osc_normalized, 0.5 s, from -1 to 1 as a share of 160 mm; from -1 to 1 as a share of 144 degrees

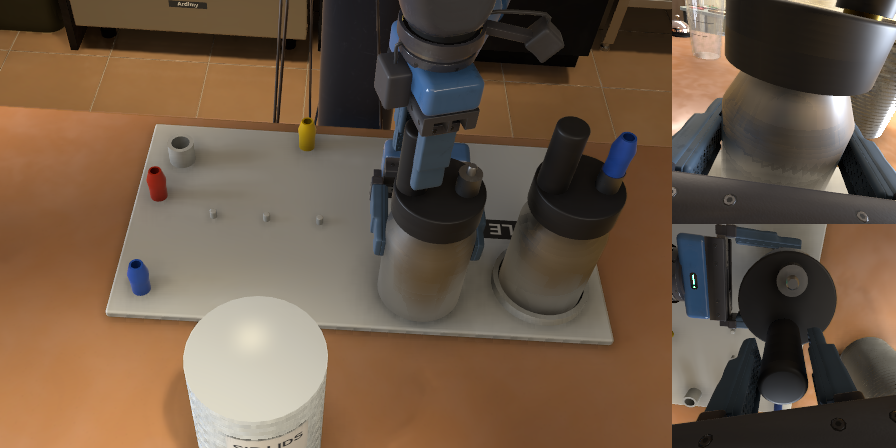R 666 74 223, 0 0 -100, 93 36 0, 41. L 663 101 95, 99 6 -8, 6 -100 0, 91. Camera 1193 20 736, -65 -2 -76, -9 99 5

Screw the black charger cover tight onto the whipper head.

[-0.001, -0.003, -0.003, 0.001, -0.001, 0.448, 0.13, 0.000, 0.000, 0.000, 0.000, 0.000, 0.000, -0.73]
